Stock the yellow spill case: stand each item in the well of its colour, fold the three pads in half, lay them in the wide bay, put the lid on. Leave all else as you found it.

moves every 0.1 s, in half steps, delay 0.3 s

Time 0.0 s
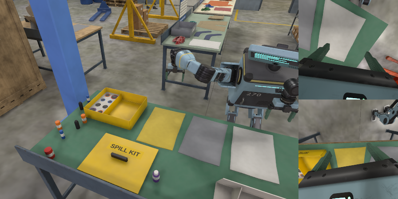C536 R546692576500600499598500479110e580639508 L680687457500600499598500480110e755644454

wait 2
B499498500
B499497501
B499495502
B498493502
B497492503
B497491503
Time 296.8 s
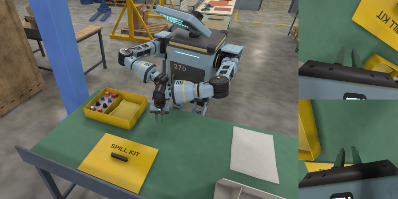C536 R519704507500600500600500491021e460633555 L516705473500600500400500509022e590634462

B493540529
B493540529
B493539529
B492538528
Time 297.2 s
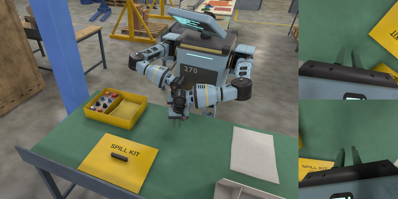C536 R542704495500600500600500500021e479633538 L542705461500600500400500500022e617634457

B492537527
B493536527
B494535526
B494533525
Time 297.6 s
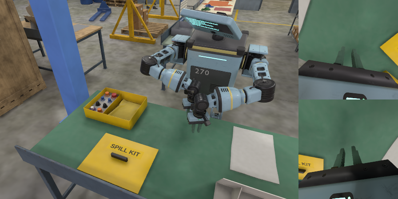C536 R565704486500600500600500509021e499633522 L568705451500600500400500491022e643634454

B494532524
B494531523
B494529522
B495527520
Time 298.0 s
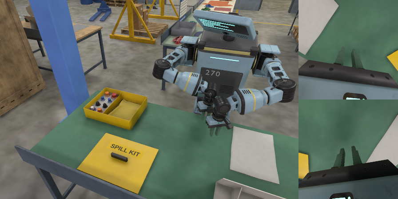C536 R587704479500600500599500517021e518633510 L592705445500600500401500483022e667634453

B495525519
B496524517
B496522516
B497519514
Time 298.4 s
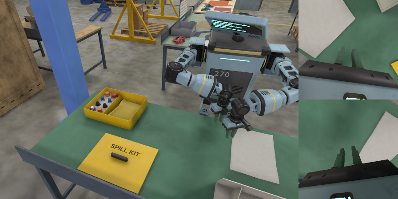C536 R605704475500600500597500523021e534633501 L613705441500600500403500477022e686634454

B497517513
B497515511
B498512509
B498509507
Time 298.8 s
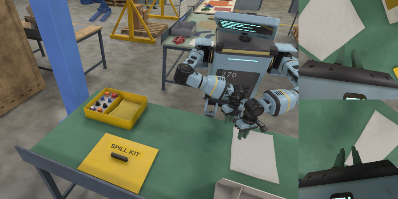C536 R618704472500600500596500527021e547633495 L627705439500600500404500472022e701634456

B499507505
B499505504
hold
hold
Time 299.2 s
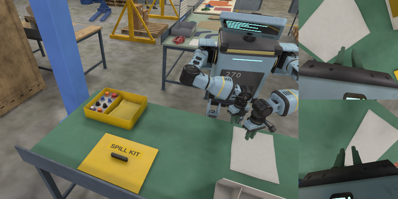C536 R627704471500600500595500531021e554633492 L637705438500600500405500469022e710634457

hold
hold
hold
hold
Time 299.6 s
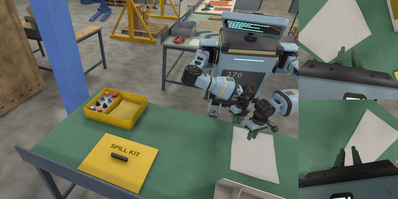C536 R629704471500600500595500531021e556633491 L640705438500600500405500468022e712634458

R504504498500496500503 L506504501500496500503
R505510496500492500506 L512510503500492500506
R508518491500486500500 L521518504500486500500
R513524487500480500506 L528524503500480500506
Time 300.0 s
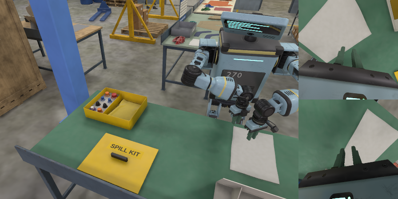C536 R629704471500600500595500531021e556633491 L639705438500600500405500469022e711634458

R517532484500474500500 L539530505500474500500
R518536483500470500506 L545536506500468500507
R520540479500466500500 L550540507500466500500
R522542478498464499507 L551540508500466500506
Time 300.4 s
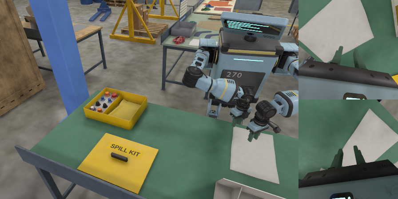C536 R631708469500600500591500541033e558635490 L643708439500600500409500459034e715635457

R522542478498464499500 L553540509500464500500
R521542480500464500506 L553542509500464500506
R521542477500464500500 L553542509501464498500
R521542477498464499506e533518492 L551542508500464500506
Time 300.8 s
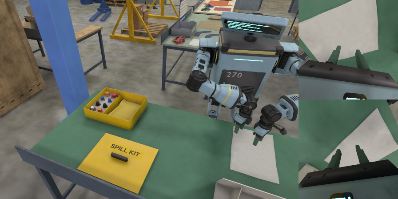C536 R635716465500600500578500562046e564641488 L654717440500600500422500438047e725639458

R520540479498466499500 L549540508500466500500
R520538482500468500504 L547538507500468500504
R517534484500472500500 L541532506500474500500
R513526487498478499500 L532526505500478500500
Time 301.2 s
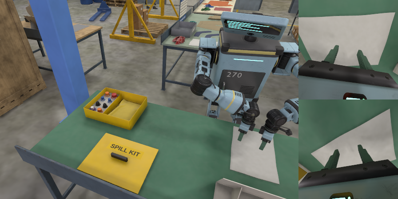C536 R639724460500600500561500579058e571646486 L664724442500600500439500421058e735643460

R510518492498486499500 L521518504500484500500
R506510494500490500500 L515510502500490500500
R502506497 L508506502
L502502501e497494498
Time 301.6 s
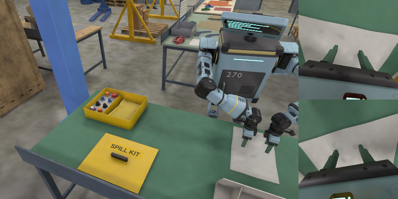C536 R643732457500600500542500591062e577650485 L674732444500600500458500409063e742647462

hold
hold
R500506500 L498508499
R500514500 L498516496
